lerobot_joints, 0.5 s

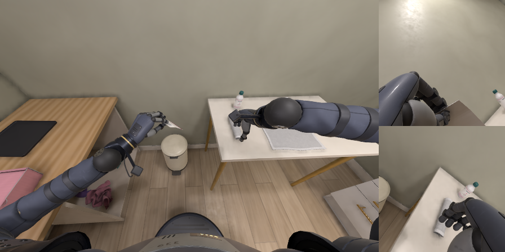R joints 99 63 -99 136 56 -77 78, 455 -204 972, 0 0 -100, 100 0 0, 62, tips 15 8 124, 21 86 125, 4 85 126, -13 86 121, -27 87 110. L joints 9 55 -33 136 -19 -18 67, 471 98 1004, 67 -52 -53, -42 33 -85, 0, tips 14 -42 123, 19 -52 125, 4 -53 125, -12 -46 120, -28 -50 109. Torso joints 664. Base. Head 0 49. Camera 131 0 1373, 66 0 -75, 0 -100 0
{"right_j1.pos": 98.7, "right_j2.pos": 62.6, "right_j3.pos": -98.9, "right_j4.pos": 135.7, "right_j5.pos": 56.0, "right_j6.pos": -76.7, "right_j7.pos": 77.9, "right_grip.pos": 65, "right_thumb_x.pos": 14.7, "right_thumb_y.pos": 8.4, "right_thumb_z.pos": 124.5, "right_index_x.pos": 20.9, "right_index_y.pos": 85.6, "right_index_z.pos": 125.4, "right_middle_x.pos": 4.0, "right_middle_y.pos": 85.4, "right_middle_z.pos": 125.8, "right_ring_x.pos": -12.6, "right_ring_y.pos": 86.2, "right_ring_z.pos": 121.2, "right_little_x.pos": -27.3, "right_little_y.pos": 87.2, "right_little_z.pos": 109.8, "left_j1.pos": 9.0, "left_j2.pos": 54.9, "left_j3.pos": -32.6, "left_j4.pos": 136.2, "left_j5.pos": -18.8, "left_j6.pos": -18.1, "left_j7.pos": 67.5, "left_grip.pos": 0, "left_thumb_x.pos": 14.1, "left_thumb_y.pos": -41.9, "left_thumb_z.pos": 123.0, "left_index_x.pos": 19.0, "left_index_y.pos": -51.5, "left_index_z.pos": 125.3, "left_middle_x.pos": 3.5, "left_middle_y.pos": -53.1, "left_middle_z.pos": 124.5, "left_ring_x.pos": -11.6, "left_ring_y.pos": -46.2, "left_ring_z.pos": 120.1, "left_little_x.pos": -27.9, "left_little_y.pos": -49.7, "left_little_z.pos": 109.2, "t1.pos": 664.1, "forward.pos": 0.0, "left.pos": 0.0, "turn_left.pos": 0.0, "pan.pos": -0.1, "tilt.pos": 48.6}

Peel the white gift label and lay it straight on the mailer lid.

{"right_j1.pos": 98.8, "right_j2.pos": 62.7, "right_j3.pos": -98.9, "right_j4.pos": 135.9, "right_j5.pos": 56.0, "right_j6.pos": -76.7, "right_j7.pos": 78.0, "right_grip.pos": 65, "right_thumb_x.pos": 14.9, "right_thumb_y.pos": 9.2, "right_thumb_z.pos": 124.6, "right_index_x.pos": 21.0, "right_index_y.pos": 85.9, "right_index_z.pos": 125.2, "right_middle_x.pos": 4.0, "right_middle_y.pos": 85.2, "right_middle_z.pos": 125.8, "right_ring_x.pos": -12.6, "right_ring_y.pos": 86.1, "right_ring_z.pos": 121.2, "right_little_x.pos": -27.4, "right_little_y.pos": 89.7, "right_little_z.pos": 108.9, "left_j1.pos": 8.8, "left_j2.pos": 54.9, "left_j3.pos": -32.5, "left_j4.pos": 136.4, "left_j5.pos": -18.9, "left_j6.pos": -18.1, "left_j7.pos": 67.5, "left_grip.pos": 0, "left_thumb_x.pos": 18.1, "left_thumb_y.pos": -55.0, "left_thumb_z.pos": 117.9, "left_index_x.pos": 19.4, "left_index_y.pos": -38.7, "left_index_z.pos": 119.8, "left_middle_x.pos": 4.1, "left_middle_y.pos": -48.1, "left_middle_z.pos": 122.0, "left_ring_x.pos": -12.1, "left_ring_y.pos": -45.7, "left_ring_z.pos": 119.9, "left_little_x.pos": -27.6, "left_little_y.pos": -50.3, "left_little_z.pos": 109.1, "t1.pos": 664.1, "forward.pos": 20.6, "left.pos": 0.0, "turn_left.pos": 0.0, "pan.pos": -0.1, "tilt.pos": 48.6}
